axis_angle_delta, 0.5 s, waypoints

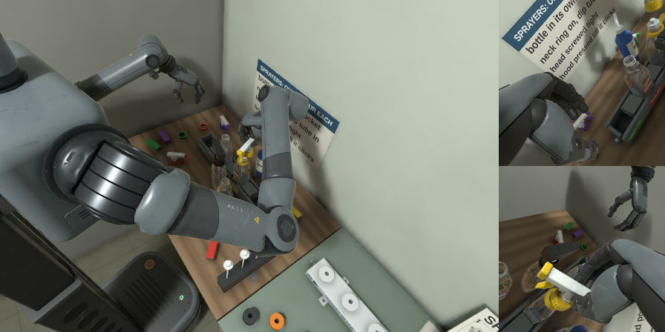R 530 -128 263, 0 0 -100, -6 100 0, 13, tips 17 34 122, 25 63 124, 6 64 124, -14 59 121. L 548 185 253, 0 0 -100, -77 64 0, 42, tips 17 -18 123, 26 -76 125, 6 -76 124, -15 -76 121. Base. Camera -6 -488 907, 54 35 -77, 63 -77 9

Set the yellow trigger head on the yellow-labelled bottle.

right position: 0.3 1.7 -1.3; rotation: 0.20 -0.24 -0.95 1.6; gripper: 0.0; thumb: 0.3 1.7 -0.6; index: -0.1 -1.1 -0.4; middle: 0.0 -0.5 -0.2; ring: 0.0 0.0 0.0
left position: 0.0 0.0 0.0; gripper: 4.1; thumb: 0.0 0.0 0.0; index: 0.0 0.1 0.0; middle: 0.0 0.1 0.0; ring: 0.0 0.0 0.0
base: 0.0 0.0 0.0
